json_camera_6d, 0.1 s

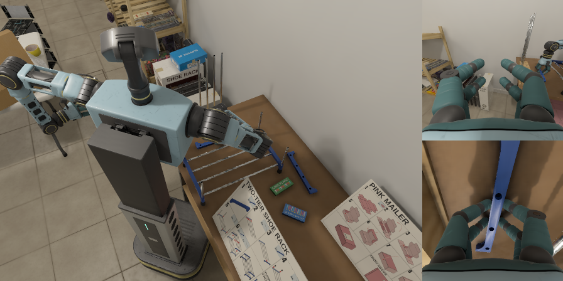R 35 -6 1565, 0 59 81, 52 69 -50, 13, tips 19 -8 131, 19 22 131, -19 15 131, -19 -14 131. L -556 -188 1384, 76 -54 37, 66 61 -44, 26, tips 19 21 131, 19 -21 131, -19 -21 131, -19 21 131. Base. Camera 1273, -1 -59 -81
{"right": {"position": [0.035, -0.006, 1.565], "rotation": [0.854, -0.418, 0.309, 0.520, 0.690, -0.503], "gripper": 0.013, "thumb": [0.019, -0.008, 0.131], "index": [0.019, 0.022, 0.131], "middle": [-0.019, 0.015, 0.131], "ring": [-0.019, -0.014, 0.131]}, "left": {"position": [-0.556, -0.188, 1.384], "rotation": [-0.010, -0.579, -0.815, 0.656, 0.612, -0.442], "gripper": 0.026, "thumb": [0.019, 0.021, 0.131], "index": [0.019, -0.021, 0.131], "middle": [-0.019, -0.021, 0.131], "ring": [-0.019, 0.021, 0.131]}, "base": [0.000, 0.000, 0.000]}

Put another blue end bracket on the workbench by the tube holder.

{"right": {"position": [0.035, -0.005, 1.566], "rotation": [0.854, -0.420, 0.307, 0.520, 0.691, -0.502], "gripper": 0.000, "thumb": [0.019, -0.001, 0.128], "index": [0.019, 0.012, 0.128], "middle": [-0.019, 0.002, 0.126], "ring": [-0.019, -0.003, 0.126]}, "left": {"position": [-0.556, -0.188, 1.384], "rotation": [-0.011, -0.579, -0.816, 0.655, 0.612, -0.443], "gripper": 0.026, "thumb": [0.019, 0.021, 0.131], "index": [0.019, -0.021, 0.131], "middle": [-0.019, -0.021, 0.131], "ring": [-0.019, 0.021, 0.131]}, "base": [0.000, 0.000, 0.000]}
